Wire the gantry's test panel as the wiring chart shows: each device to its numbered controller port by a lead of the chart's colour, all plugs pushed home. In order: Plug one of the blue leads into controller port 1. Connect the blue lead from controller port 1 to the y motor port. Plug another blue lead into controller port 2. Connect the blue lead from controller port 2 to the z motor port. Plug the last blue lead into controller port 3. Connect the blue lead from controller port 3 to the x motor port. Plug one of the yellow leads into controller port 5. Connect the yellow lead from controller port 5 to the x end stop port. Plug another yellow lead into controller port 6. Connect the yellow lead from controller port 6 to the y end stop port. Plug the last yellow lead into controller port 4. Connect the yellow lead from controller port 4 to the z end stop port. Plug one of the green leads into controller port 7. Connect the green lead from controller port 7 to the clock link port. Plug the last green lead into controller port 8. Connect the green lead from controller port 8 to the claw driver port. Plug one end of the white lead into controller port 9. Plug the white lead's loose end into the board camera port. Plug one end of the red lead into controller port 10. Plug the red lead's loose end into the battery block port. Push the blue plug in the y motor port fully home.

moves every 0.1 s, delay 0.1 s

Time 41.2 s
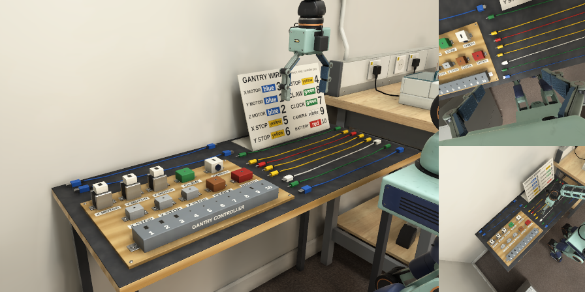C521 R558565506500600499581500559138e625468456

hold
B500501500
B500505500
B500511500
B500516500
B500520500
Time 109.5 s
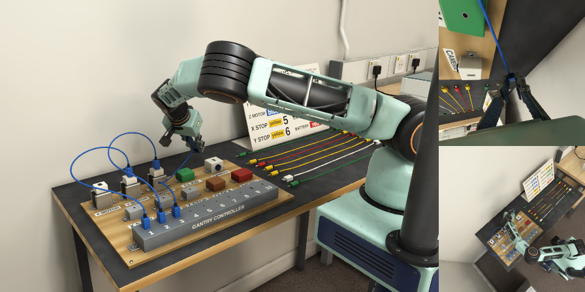C521 R479610530519578559407494536016e505526415

R494443477472511520500e537446538
R492447474471511521500e536457537
R492450472470511522500e535465535
R490457468470511522500e532473530
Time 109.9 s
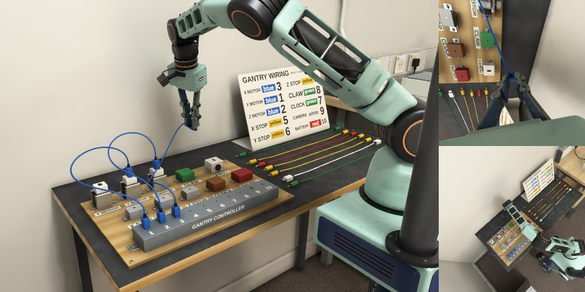C521 R477585520500598521417488555016e520502430

R489465464471511521500e529479524
R487474460471511521500e526483517
R485482457473510520500e521485509
R482493453478508515500e515487498
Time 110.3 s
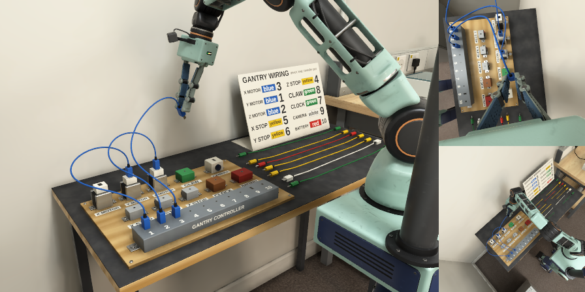C521 R472570504469593481432492573016e532491440

R480505450484506511500e509489489
R478520452491503506500e502494483
R478531455e495499482
R479539465e489505486
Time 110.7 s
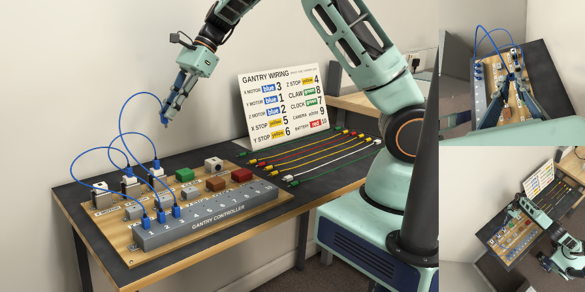C521 R464571483452579463440500580016e537486436

R480542473500500500500e484510492
R478536479e483512495
R475525483e485512495
R470514483e486512493
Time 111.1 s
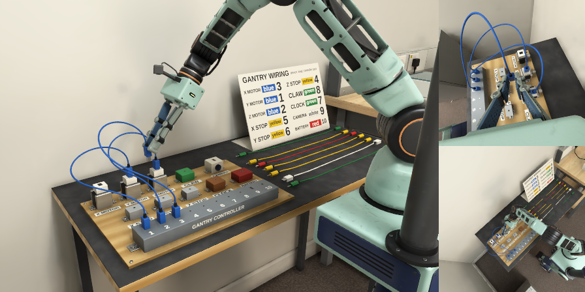C521 R455588470452579462440501580016e530490431

R466508482e486512492
R464505485e486513494
R463505490e485516498
R466507499e484519503
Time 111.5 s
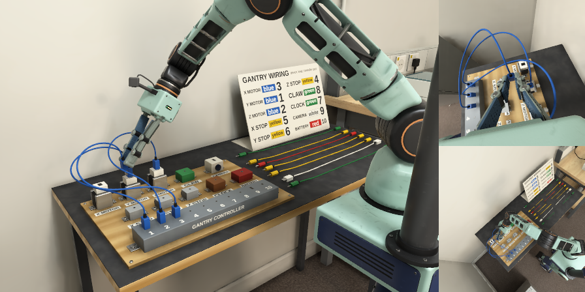C521 R441593462452579462439501580016e524496428

R470508505e484521507
R478508507
R486508506
R494504504
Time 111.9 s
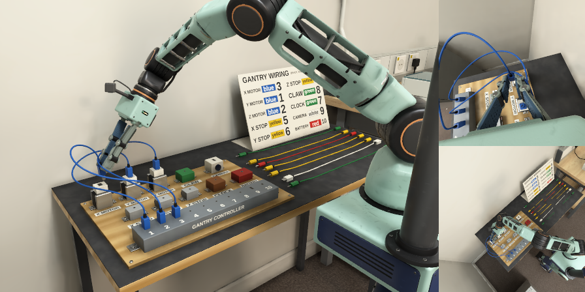C521 R428597462452579462439501579016e517505431

R498501502
R500500500
hold
hold
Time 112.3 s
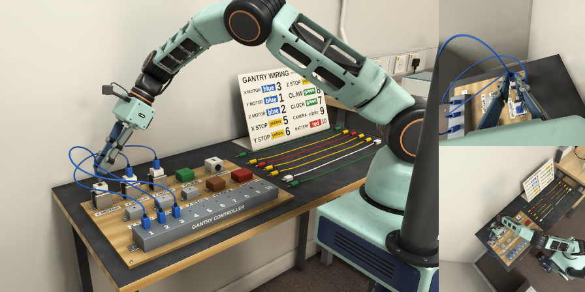C521 R426598463452579463440501580016e516507432

hold
hold
R500503500499500501500
R499507500
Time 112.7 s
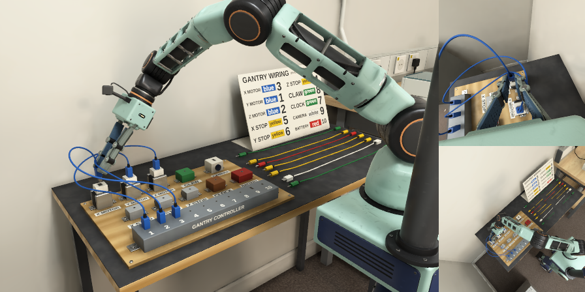C521 R426598463452579463440501580016e516507432

R499508501
R499506500
R500505500
R500506500
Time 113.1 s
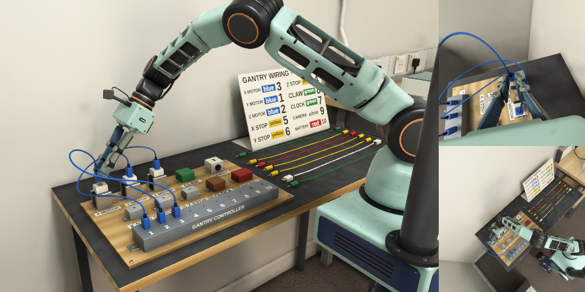C521 R426601463451578462440501580016e515508433

R500506500
hold
hold
hold
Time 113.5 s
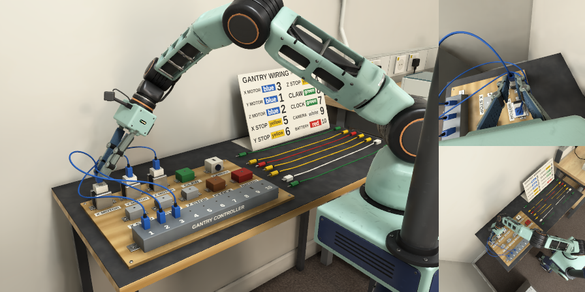C521 R426602463450578462440501580016e515508433

R500508500
R500513500
R500515500
R500518500
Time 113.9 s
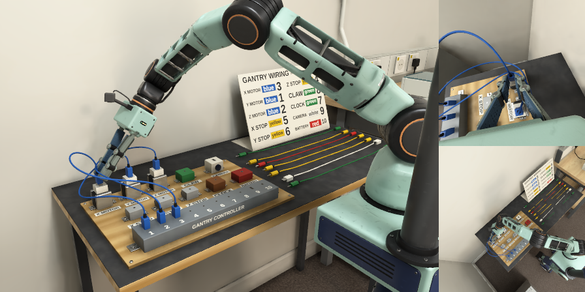C521 R426603463450578462440500580016e515509433

R500517500
hold
hold
hold
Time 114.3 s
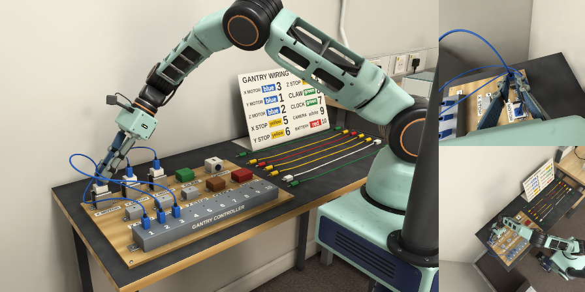C521 R426604463449577461440500580016e515510434

hold
R500507500
R500501500501500497510
R500500500501500498508
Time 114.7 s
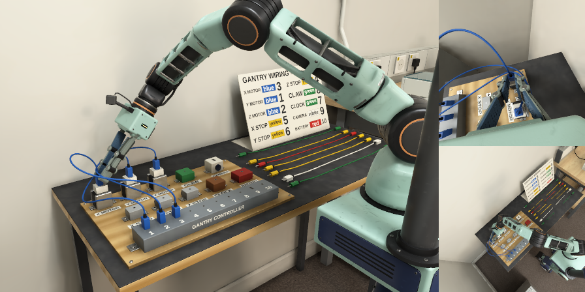C521 R426604463450577461440501580016e515509434

hold
hold
R501498501
R507490505e503495499
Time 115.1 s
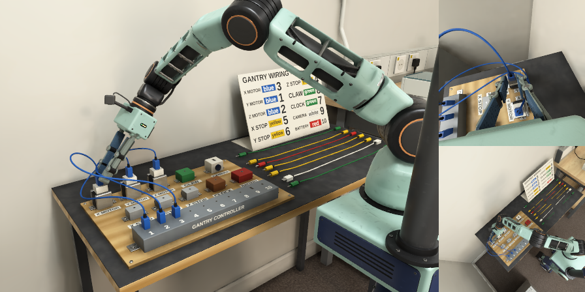C521 R426604463451578462440501580024e515509434

R514480510e508489500
R520471514499500501500e513483502
R523466517
R525463518
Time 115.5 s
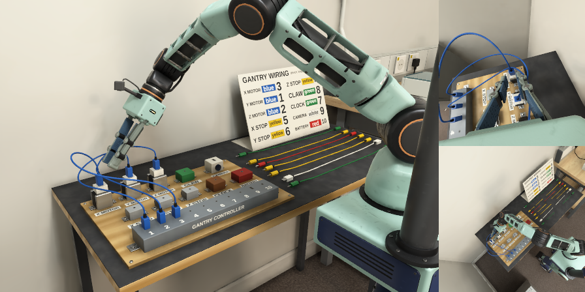C521 R433594468450577461440501580024e518504434

R527461519500500501497
R527455519
R530458515498501499500e519481501
R531465513495505496500e516485501
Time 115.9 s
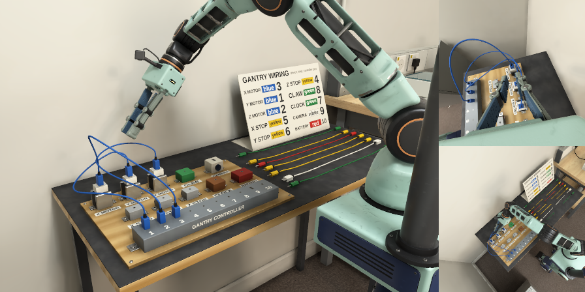C521 R444576476449577462440500580021e528494436

R533473512491510493500e515488503
R535484514485516490500e512493506
R537495514481521487500e507497509
R536503514479523486500e504500511
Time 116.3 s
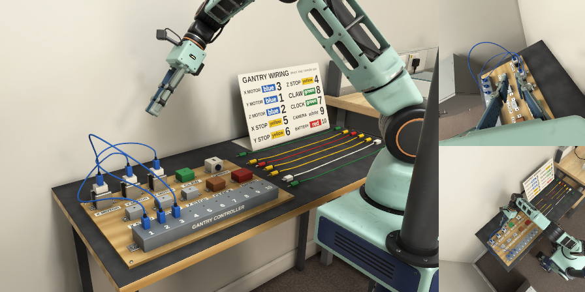C521 R459566483450576459458521589021e534489437

R536504513479524485500e503502512
R537505514478525484500e503503513
R537504514478525485500e502504514
R539503514478525485500
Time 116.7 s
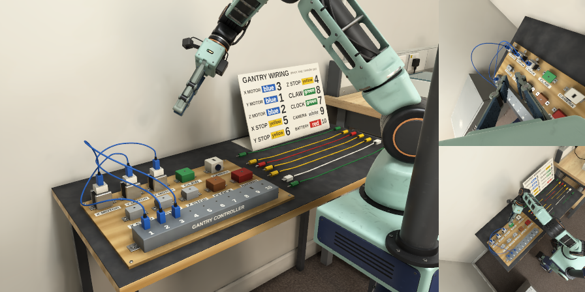C521 R475568489451574453501554584021e536489442

R538502513478525484500
R538503514478525484500
R538505514479524485500e502507517
R539510514479525485500e502508518
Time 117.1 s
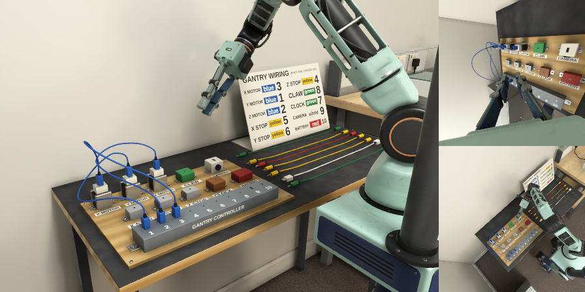C521 R492569496449570449544571554021e538490448

R538515513478525485500e508506522
R537522513479524485500e514505526
R539530513479524484500e513509528
R538534513479525485500e508516529
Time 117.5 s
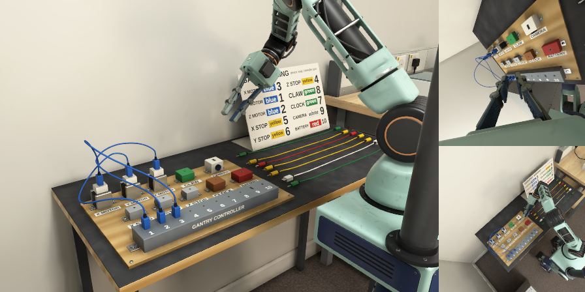C521 R509577502446566448574567508021e542493458

R538536512479525485500e511517530
R538536513479525484500e511519531
R538536513479525484500e509522530
R538537512479525485500e515522530
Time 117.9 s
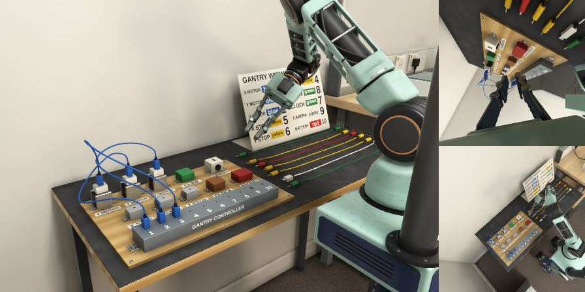C521 R526592508441562448581542459021e546500472

R537535511480524486500e516522528
R534535511482522486500
R527534509485518488500
R517529506491512492500
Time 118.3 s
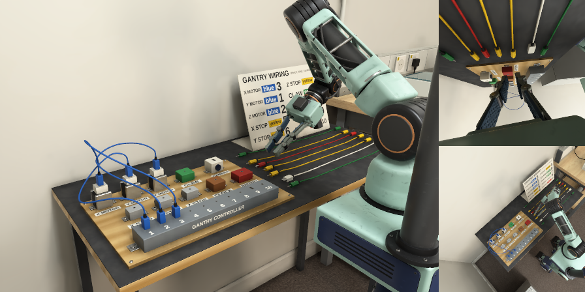C521 R541608514437561452566509425021e552511485

R510523503495507496500
R504512501
R501504500500500499500
hold
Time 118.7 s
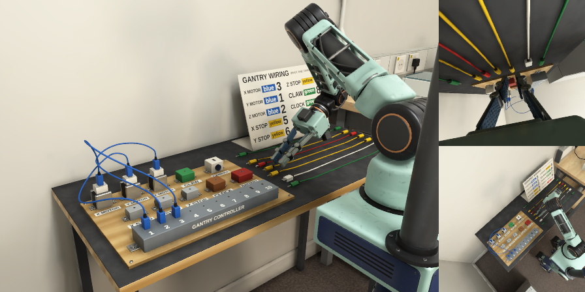C521 R545616515436561453559499419021e554518490

hold
R499505497500501500500
R497510494500502500500
R496512493
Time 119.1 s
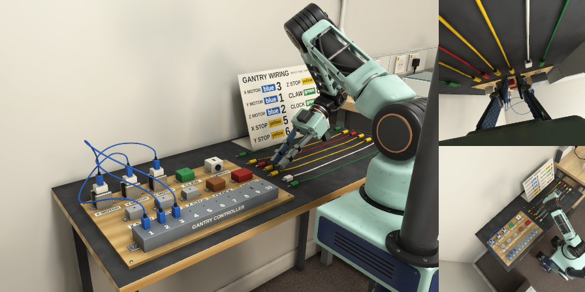C521 R545618514436561453558499419021e553518490

R496512495
R497510497500501500500e495506501
R498507499
hold
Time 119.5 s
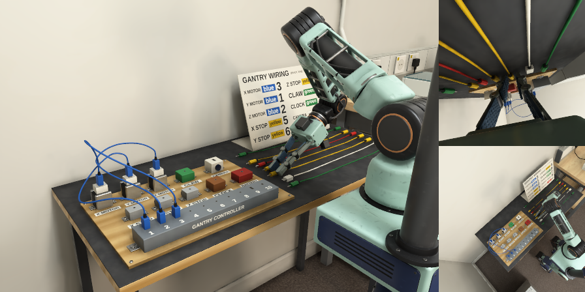C521 R543623512435561454557499418021e552521490

R500501500
R500501500501500500490
R500501500500500500490
R500501500500500499490
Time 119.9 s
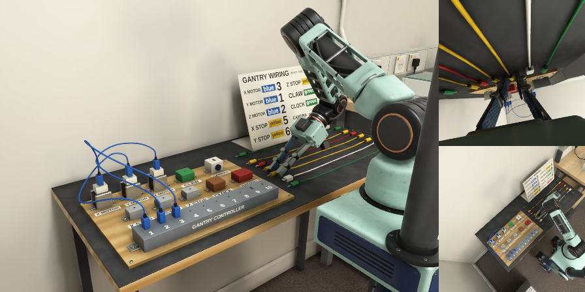C521 R543623512435561454557499418018e551521490

R500501501500500499486
hold
hold
R500501500
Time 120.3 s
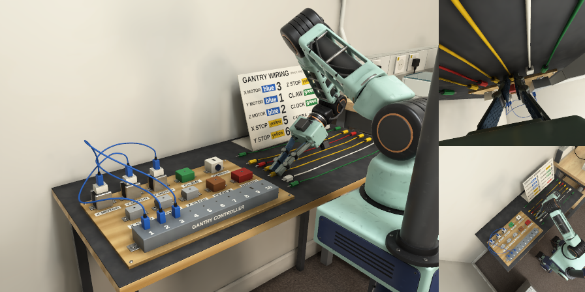C521 R543623512435561454557499418013e551521490

R500501500501500500500
hold
hold
R498486499502497501500
R495471496505494504500
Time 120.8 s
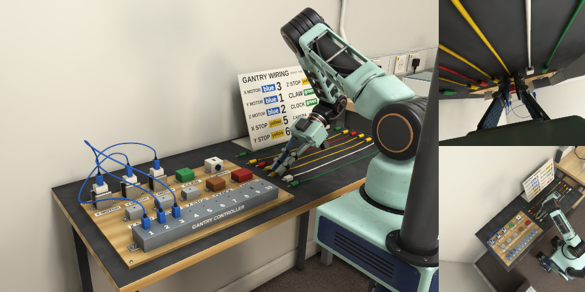C521 R543623512435561455557499418013e551521490

R490464491510488507500e496473482
R484465489513483510500
R479473486516478512500
R477483484519476514500
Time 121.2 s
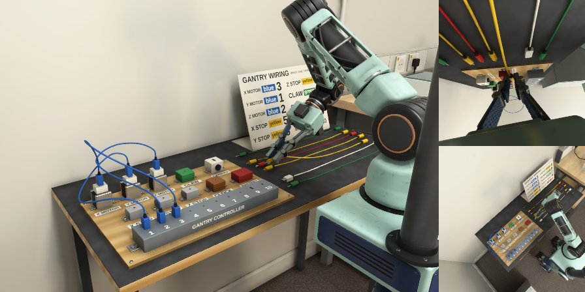C521 R539609508437561453569517430013e550509483

R474491483520475515500
R475495482519475514500e492488484
R476497481520475514500e492488482
R477496478520475515500e495485481
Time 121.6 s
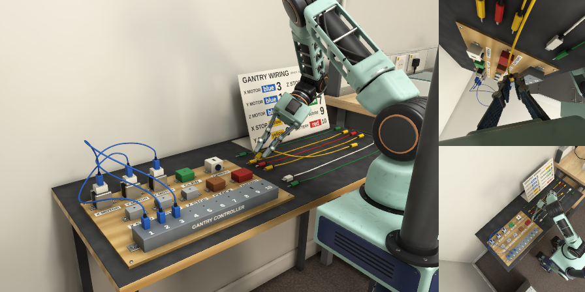C521 R528604501442562448581549469013e548502475

R478496477520476514500e497484480
R478496477520475514500e498483478
R479496476520475514500e500483478
R479495475520475515500e501482477
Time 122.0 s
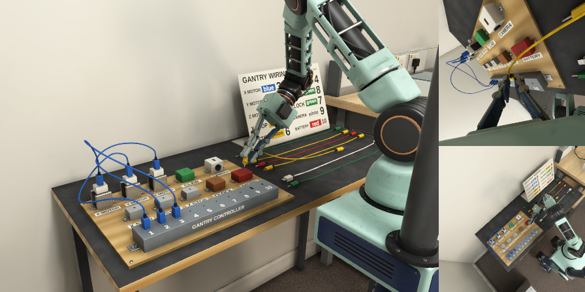C521 R518602490448566446570569517013e547495466

R479495474520475515500
R480496474520475514500
R480496473520475514500
R481495473520476514500
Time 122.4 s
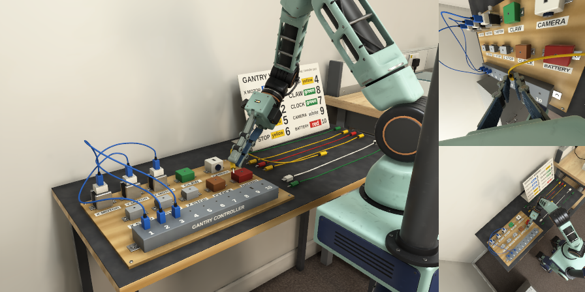C521 R509600479452570448537570560013e548487455

R482496472520475515500
R483496472520475515500
R483497473520476514500
R483497471521475514500
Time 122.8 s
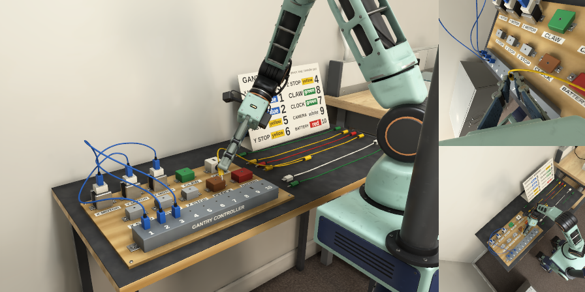C521 R502599466454575452495552585013e553480445

R484498472520476514500
R486500473519477514500
R489505478515481511500e502496488
R492510484511485509500
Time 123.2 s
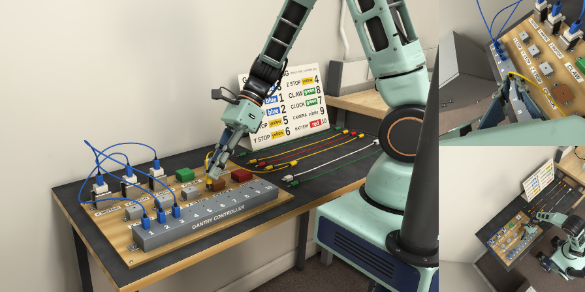C521 R495598454454578458454519587013e559475437

R495514491507491505500
R498513496503496502500
R499508498501499501500
hold
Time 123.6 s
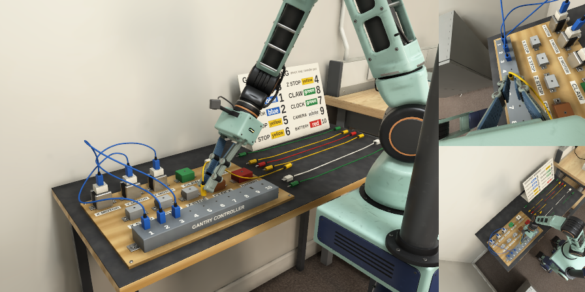C521 R493603449453579460440505580013e556476436

hold
hold
R500504500
R500507500501500500500
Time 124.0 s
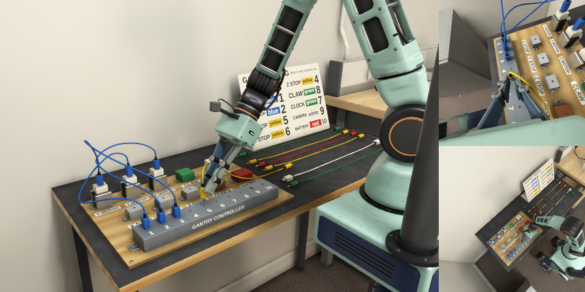C521 R492604449453579460440504580013e555476437

R500507500
R500505500
R500506500
R500507500
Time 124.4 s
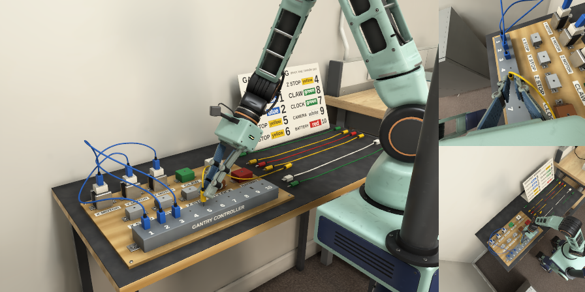C521 R492607448453579461440503580013e554477438

hold
R500503500
hold
hold
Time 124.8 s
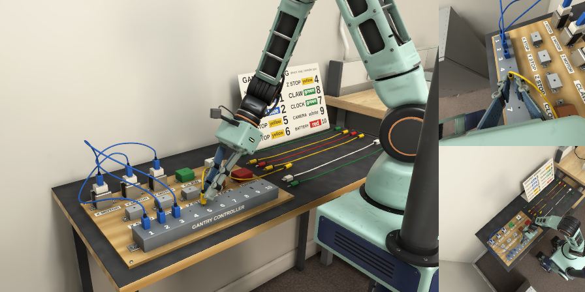C521 R492608448452579461440503580013e553478439

hold
R500504500
R500508500
R500511500
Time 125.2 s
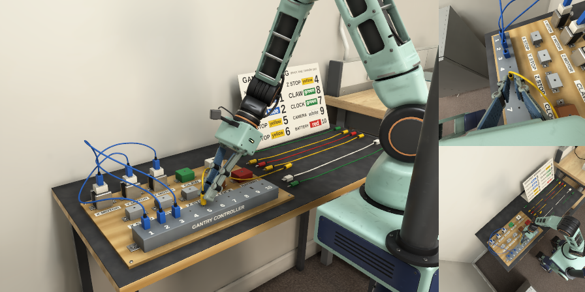C521 R492609448452579461440503580013e552478439

R500512500
R500510500
R500508500
hold
